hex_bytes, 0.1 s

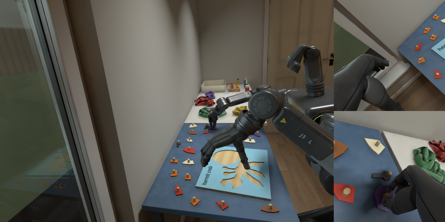R 280 617 1438, 0 100 0, -41 0 91, 1, tips 15 34 124, 16 56 125, 6 43 74, -10 40 66, -21 39 59. L 140 357 544, 0 100 0, 89 0 -45, 96, tips 15 12 123, 21 -106 124, 4 -106 125, -13 -107 122, -28 -104 102. Base. Camera 639, -3 30 95, 99 11 0

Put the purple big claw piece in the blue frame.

8027F37A8800800800FFF8018187FA80080080080080080080080080080C8007ED800800800800800800000800800800800800800800800800800800800800800800800800800
